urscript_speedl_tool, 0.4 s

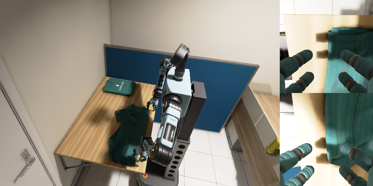R 209 1186 1246, -17 98 3, -97 -18 18, 37, tips 18 -27 131, 19 26 131, -19 27 130, -19 -26 130. L 85 1186 697, -17 99 3, -97 -17 18, 38, tips 18 27 131, 19 -27 131, -19 -26 131, -19 26 131. Base. Camera 1259, 5 62 78, 100 -8 0

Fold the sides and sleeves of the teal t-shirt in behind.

speedl(in_tool([-0.001, -0.012, 0.037, 0.00, 0.00, 0.00]), a=5) # right
rq_move(165) # right
set_thumb([0.000, 0.000, 0.000]) # right
set_index([0.000, 0.000, 0.000]) # right
set_middle([0.000, 0.000, 0.000]) # right
set_ring([0.000, 0.000, 0.000]) # right
speedl(in_tool([0.025, -0.011, 0.037, 0.00, 0.02, -0.01]), a=5) # left
rq_move(163) # left
set_thumb([0.000, 0.000, 0.000]) # left
set_index([0.000, 0.000, 0.000]) # left
set_middle([0.000, 0.000, 0.000]) # left
set_ring([0.000, 0.000, 0.000]) # left
set_base([0.000, 0.000, 0.000])
